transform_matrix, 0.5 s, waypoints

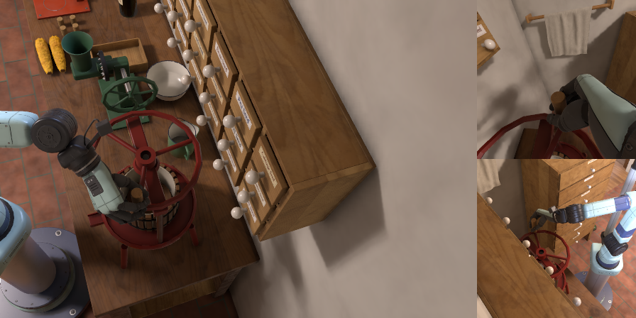R 155 -486 1243, 40 -59 -70, -83 -56 0, 9, tips 14 31 126, 20 49 122, 4 61 126, -13 67 122, -21 42 97. Camera -140 -696 2175, 46 6 -88, 41 -90 15
matrix: 0.393 -0.829 0.399 0.155 -0.581 -0.560 -0.591 -0.486 0.713 0.000 -0.701 1.243; gripper: 0.009; thumb: 0.014 0.031 0.126; index: 0.020 0.049 0.122; middle: 0.004 0.061 0.126; ring: -0.013 0.067 0.122; little: -0.021 0.042 0.097

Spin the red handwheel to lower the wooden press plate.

matrix: 0.489 -0.722 0.489 0.180 -0.508 -0.692 -0.513 -0.355 0.709 0.003 -0.705 1.243; gripper: 0.002; thumb: 0.016 0.034 0.124; index: 0.021 0.043 0.119; middle: 0.004 0.059 0.125; little: -0.020 0.041 0.097
